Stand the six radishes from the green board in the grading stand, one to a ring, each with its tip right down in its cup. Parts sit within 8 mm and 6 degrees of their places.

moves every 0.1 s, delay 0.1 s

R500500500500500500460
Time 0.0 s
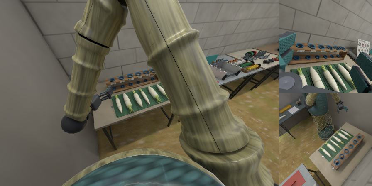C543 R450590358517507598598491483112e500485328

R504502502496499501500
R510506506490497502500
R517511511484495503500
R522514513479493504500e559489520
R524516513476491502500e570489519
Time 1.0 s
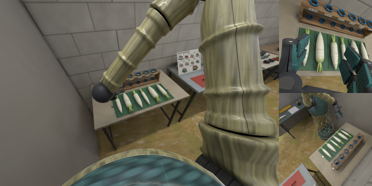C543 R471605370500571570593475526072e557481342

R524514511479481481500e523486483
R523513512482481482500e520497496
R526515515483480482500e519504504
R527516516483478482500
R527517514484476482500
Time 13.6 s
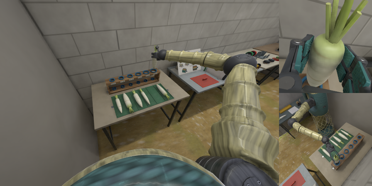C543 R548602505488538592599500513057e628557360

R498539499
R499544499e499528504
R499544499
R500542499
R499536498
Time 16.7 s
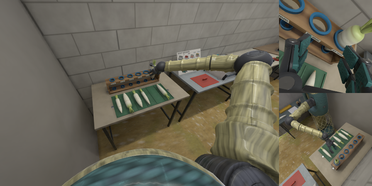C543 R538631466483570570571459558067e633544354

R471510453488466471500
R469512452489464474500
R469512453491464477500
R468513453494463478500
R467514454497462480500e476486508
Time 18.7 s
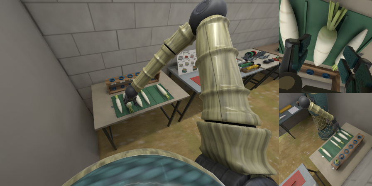C543 R484655388484590541408501461067e568509364

hold
hold
hold
R498507504
R496516508
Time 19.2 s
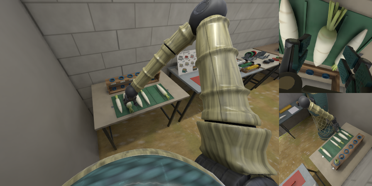C543 R483656389484590541408501462067e567510365

R495524512
R494529514500501501500
R495527513
R496522510
R497515506e498516507
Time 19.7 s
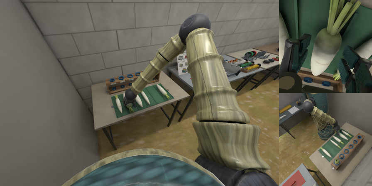C543 R481670396483590541407500462067e562522371

R498509503
R499503502
hold
hold
R500500499500499500474
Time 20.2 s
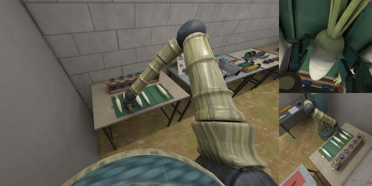C543 R480672397483590541407500462067e562524372

hold
R500500500500500500500
hold
hold
hold
R500493500
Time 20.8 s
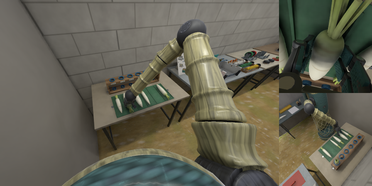C543 R480672397483590541408500462052e562524372

R500484500500501500500
R499471500501507503500
R500461501501514507500e523485491
R504458508501521511500
R508462515501526514500
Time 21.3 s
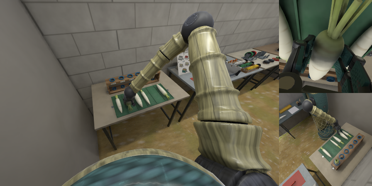C543 R480658397484589543403493476052e571516368

R511464523501530516500
R512464528502531518500
R515465533502531520500e545513495
R518466536502532521500e544516495
R519467539502531521500e539516495
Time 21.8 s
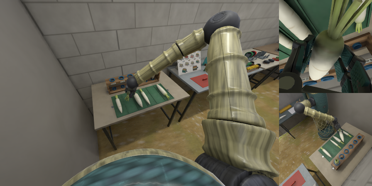C543 R487639412484582555414461533052e594520365

R519468541502530522500
R520468543503530523500
R521469544503529524500
R521469545503528525500
R521471545503527525500
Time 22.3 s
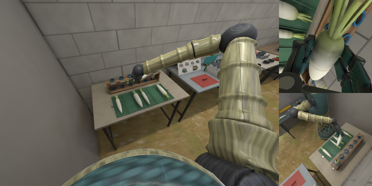C543 R498622436485574566469433568052e611529361

R521472545503527525500
R522472545503526527500
R521474544503525527500e516523499
R521475544503525528500
R520478543503524529500
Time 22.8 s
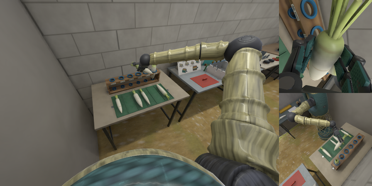C543 R510607461486563576540434563052e620540361

R519479541504522529500
R517481539504522530500
R516484536503521531500
R514489532503519529500
R513493529503517527500
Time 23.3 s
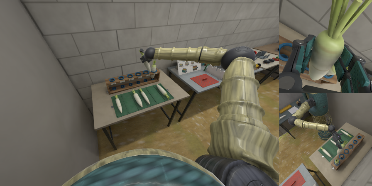C543 R521597483487552584590471531052e623551362

R510497523503513522500
R507500516503509515500
R502501508502505508500
hold
hold
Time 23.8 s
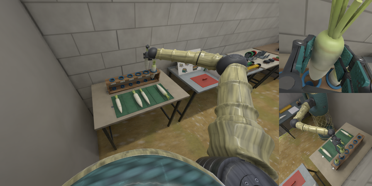C543 R526597493489545589599500513052e622557363

hold
hold
hold
hold
R498498499
hold
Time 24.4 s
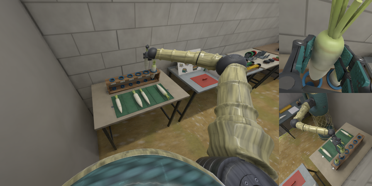C543 R525597493489545589599500513052e622557364

R499499499
hold
hold
R500508499
R500519499
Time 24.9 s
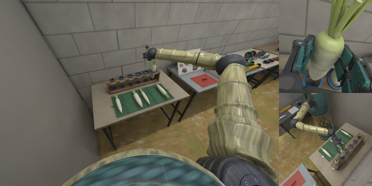C543 R525598493489545589599500513052e622558364

R500531500e502518501
R500538500501499500500
R500544499
R500546499
R499541499
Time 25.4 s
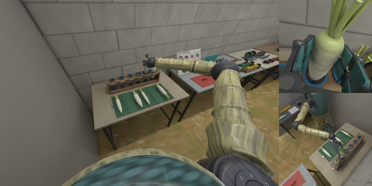C543 R525621493488544589599500514052e621569365

R500536499
R501526499
R500519498
R499511499
R499506499
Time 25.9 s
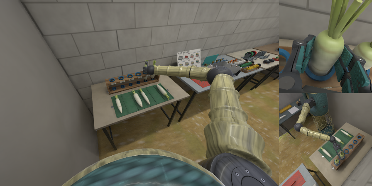C543 R525635493488544589599500514052e619575366

R500501499
hold
hold
R499499499499500500500
hold
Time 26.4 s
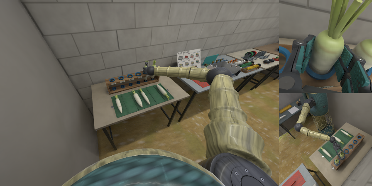C543 R525636493488545589599500514052e619576366

hold
R500500500500500500518
hold
hold
hold
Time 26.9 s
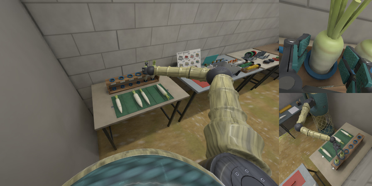C543 R525636493488545588599500514070e619576366

hold
hold
hold
hold
hold
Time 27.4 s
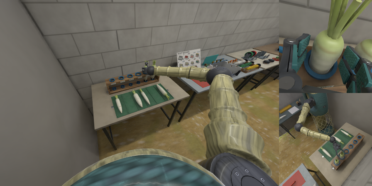C543 R525636493488545588599500514070e619576366

hold
R502495492
R503489484
R504482475496499499500
R503481468491498497500
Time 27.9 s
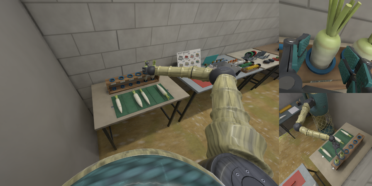C543 R526632486487547587599500514070e624572364

R496489461486498495500e511478492
R489501457483497494492
R482512454480496493500
R477519451477495493500
R473525449476495493500
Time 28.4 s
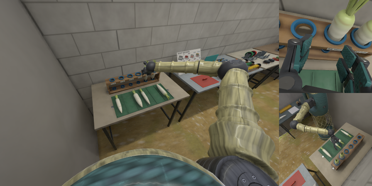C543 R520633463489573567597495522062e625561362

R471528450477495494500e479497512
R470531452477495494500
R470532453477494495500
R471532455477494495500
R473529459479494496500
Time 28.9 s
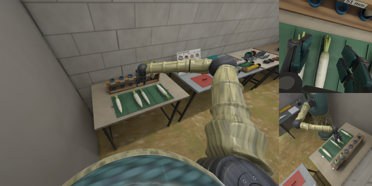C543 R504649436493595531594496534062e613561369

R477524467484496497500
R482519475488497498500
R490511486493498499500
R497503495
R500500499
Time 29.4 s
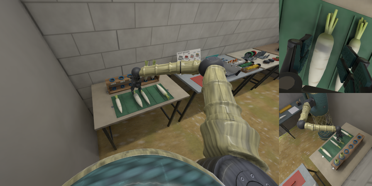C543 R497657425495599513592500539062e605564373

hold
hold
hold
R499510501e499508501
R498521503
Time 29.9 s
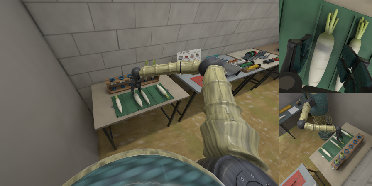C543 R497658426495599513592500539062e605565373

R498532504
R497534505
R498526503
R499514501
R500505500
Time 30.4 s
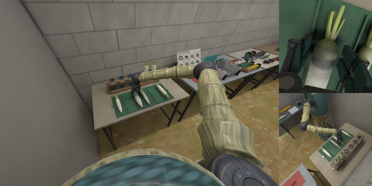C543 R496673427495599512592500539062e601572375

hold
hold
R500500500500500500474
hold
hold
hold
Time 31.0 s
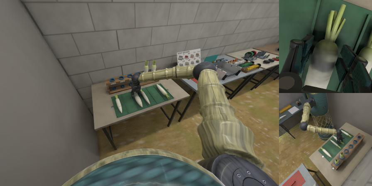C543 R496673427495599512592500539046e601572375

hold
hold
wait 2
R500494500506500502500
R499486501514500505500
R499475502521500509500e529494488
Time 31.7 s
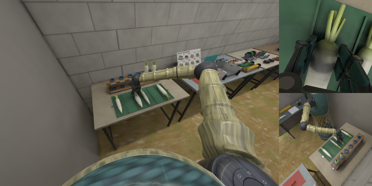C543 R496671428491597523592499539046e605570373

R499465504526500511500
R497458507528500512500e529486486
R495454509529499513500e525489487
R496450513528501511500
R500448518526503510500
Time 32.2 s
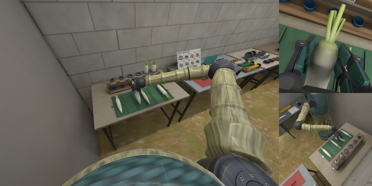C543 R494648432473569567592499538046e619567366

R504446525525504509500
R506447528523503508500
R507447532522503507500
R509450534521503507500
R510452537519503506500
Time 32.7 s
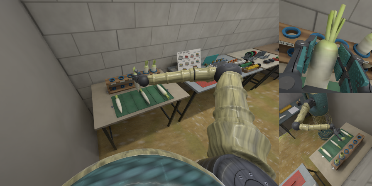C543 R497619449470530591595498532046e625569363

R510457537517503506500
R508461538516503506500
R507466540515502505500
R505474540513502504500
R504482540511502504500
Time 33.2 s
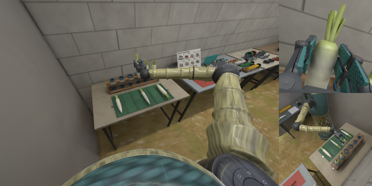C543 R501600470472500596596499528046e623572364

R502491537510502503500
R500497532509501502500
R500501521506501502500
R500500508e497509501
Re500504500
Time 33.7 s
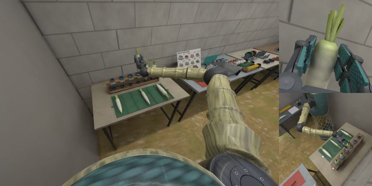C543 R501599484474486596597500526046e616579368

hold
hold
R500507501
R501520499
R501532499
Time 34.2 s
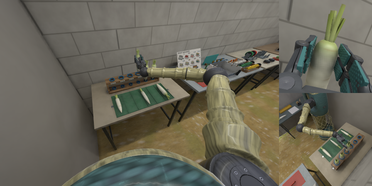C543 R502601484475486596597500526046e616579368

R500539500
R500545500
R500546500
R500542499
R500536499
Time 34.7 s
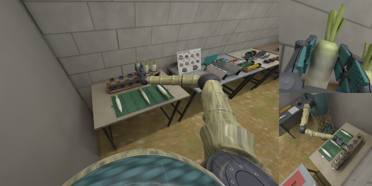C543 R502625484474486596597500526046e612590369

R500528499
R499520499
R499512500
R500506500
hold
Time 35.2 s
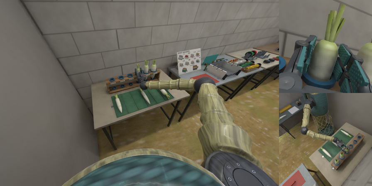C543 R502635484474486596597500526046e610595369

hold
hold
R500500500499500500519
hold
hold
hold
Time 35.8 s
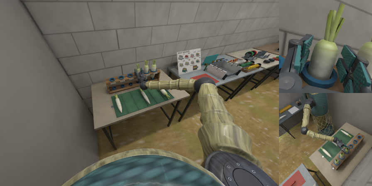C543 R502635484475487596597501526065e610595369

hold
hold
R502499491501500500500
R504498482500500499500
R507497472496500498500
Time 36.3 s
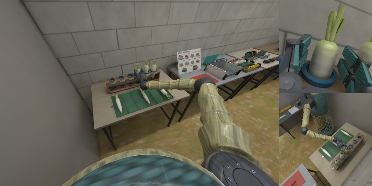C543 R503635481475487596597500526065e613594368

R509495467491499498500
R513496467484499496500
R517499469478500493491
R519501473476499486500
R520504476477498478500
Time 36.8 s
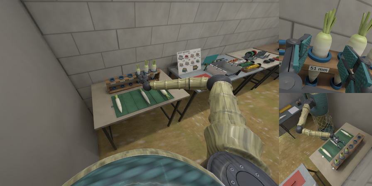C543 R510634464474515595596498526057e628579361

R520504480479495473500e511453492
R520505482481492470500
R522506484483490467500
R523507485484486464500
R524507485484483464500
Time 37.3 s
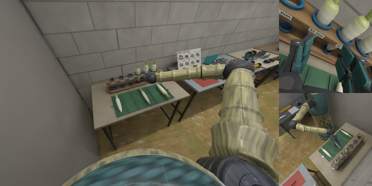C543 R522637454484558580579459545056e629553358

R526507486484480466500
R527507487484477467500e487459497
R526508488486474469500e490467496
R525508489487472473500e491470495
R527509489489470476500e493471493
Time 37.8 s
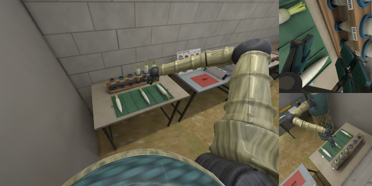C543 R536642446498582558519444581056e625534356

R529508489492466478500
R530509489496464481500
R530509489500464485500
R529510489502463486500
R526509490502463487500
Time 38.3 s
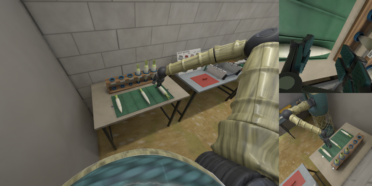C543 R552647440494587549447456572056e632528347

R524508491501465487500
R523508492500467488500e509493488
R522508493500468488500e507495491
R521507493500468487500e505495493
R519506493501468486500
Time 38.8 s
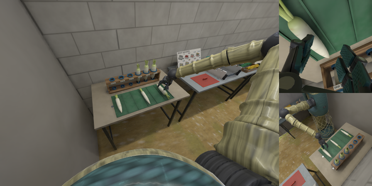C543 R565652435484589543406472522056e638524341

R518507493501468485500
R518507494501470485500
R516505495502474487500
R512504496502480491500
R507502497501488494500
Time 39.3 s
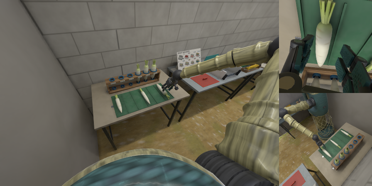C543 R575655432485592536405497468056e642526338

hold
R499500500500499499500
hold
hold
R499507502
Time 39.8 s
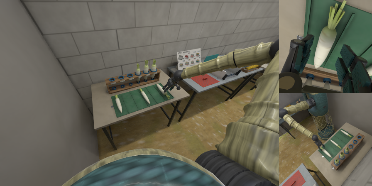C543 R576656432486592535408501461056e642526338

R496516506500500501500
R494526510
R494534512
R495529510
R497517506
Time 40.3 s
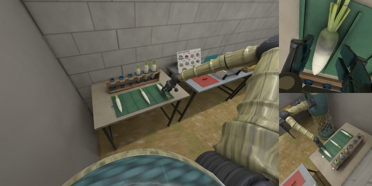C543 R574668436485592535408500461056e635532347

R498506502
R499500501
hold
R500500500500500500474
hold
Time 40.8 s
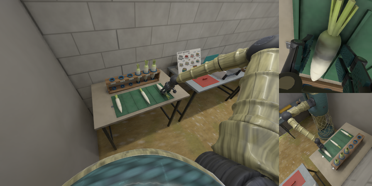C543 R573671437485592535408500461056e634533349

hold
hold
hold
hold
R499493500
R500485500500501500500
